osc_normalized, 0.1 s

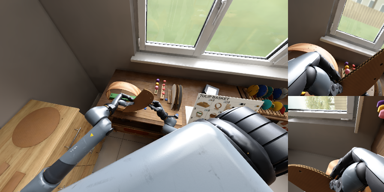R 393 -206 225, 23 78 58, 96 -28 0, 2, tips 16 37 123, 24 55 124, 6 56 123, -14 43 57. L 421 -91 306, -19 -80 -57, -97 24 -1, 1, tips 16 -37 124, 24 -54 125, 6 -55 124, -13 -40 60. Base. Head -25 56. Camera 115 -30 815, 51 -24 -83, -42 -91 0

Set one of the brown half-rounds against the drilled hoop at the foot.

[0.000, 0.000, 0.000, 0.000, 0.000, 0.000, 0.90, 0.000, 0.000, 0.000, 0.000, 0.000, 0.000, 0.000, 0.006, 0.000, 0.000, 0.000, 0.000, 0.000, 0.000, 0.000, 0.000, 0.000, 0.000, 1.00, 0.000, 0.000, 0.000, 0.000, 0.000, 0.000, 0.000, 0.000, 0.000, 0.000, 0.000, 0.000, 0.000, 0.000, 0.000, 0.000, 0.000]
